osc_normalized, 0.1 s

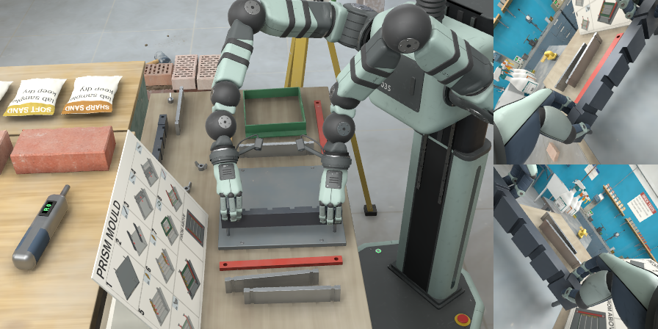R 595 -19 78, 11 19 -98, 46 86 22, 14, tips 12 23 104, 16 50 105, 5 49 105, -11 48 102. L 430 97 64, -3 -5 -100, -70 -71 6, 14, tips 12 -24 104, 18 -51 105, 4 -49 105, -11 -47 102. Base. Camera 1141 886 1065, -42 -66 -63, -82 57 -5

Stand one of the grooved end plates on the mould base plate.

[0.004, -0.001, -0.053, 0.000, 0.000, 0.000, 1.00, 0.000, 0.000, 0.000, 0.000, 0.000, 0.000, 0.000, 0.000, 0.000, 0.000, 0.000, 0.000, -0.005, -0.004, -0.053, 0.000, 0.000, 0.000, 1.00, 0.000, 0.000, 0.000, 0.000, 0.000, 0.000, 0.000, 0.000, 0.000, 0.000, 0.000, 0.000, 0.000, 0.000, 0.000]
